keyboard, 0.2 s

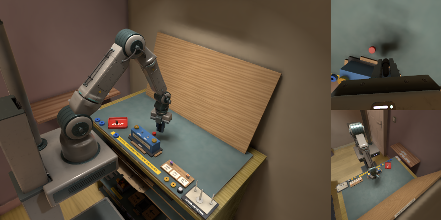R 25 797 985, 1 100 1, 93 0 -37, 19. Base. Camera 1700, 4 56 83, 100 -7 0

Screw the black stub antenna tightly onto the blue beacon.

> a7 r19 s6 q22 x18
